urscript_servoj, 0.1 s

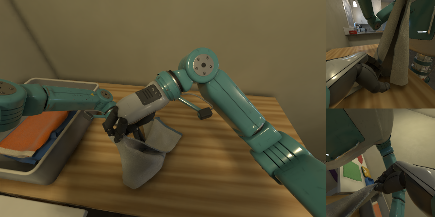R joints 63 4 -48 101 104 -77 -57, 319 123 310, -15 55 -82, -65 58 50, 0, tips 16 39 125, 22 51 126, 5 49 125. L joints 90 33 -124 66 -17 74 104, 401 159 81, -64 -13 -75, -3 99 -15, 39, tips 15 -20 124, 21 -74 126, 4 -74 125. Torso joints 301. Base. Head 6 46. Camera 151 8 577, 69 7 -72, 10 -99 0
servoj([1.0992, 0.0761, -0.8345, 1.7593, 1.8144, -1.3447, -0.9892]) # right
rq_move(255) # right
set_thumb([0.016, 0.039, 0.125]) # right
set_index([0.022, 0.051, 0.126]) # right
set_middle([0.005, 0.049, 0.125]) # right
servoj([1.5650, 0.5710, -2.1560, 1.1582, -0.2957, 1.2929, 1.8166]) # left
rq_move(150) # left
set_thumb([0.015, -0.020, 0.124]) # left
set_index([0.021, -0.074, 0.126]) # left
set_middle([0.004, -0.074, 0.125]) # left
set_torso([0.301])
set_base([0.000, 0.000, 0.0000])
set_head([0.1010, 0.7999])

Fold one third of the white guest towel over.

servoj([1.0997, 0.0757, -0.8345, 1.7603, 1.8144, -1.3443, -0.9879]) # right
set_thumb([0.019, 0.071, 0.111]) # right
set_index([0.019, 0.030, 0.116]) # right
set_middle([0.005, 0.041, 0.120]) # right
servoj([1.5542, 0.5253, -2.1599, 1.1240, -0.3279, 1.3500, 1.7924]) # left
rq_move(151) # left
set_index([0.021, -0.075, 0.126]) # left
set_base([0.000, 0.000, 0.0001])
set_head([0.0998, 0.7995])
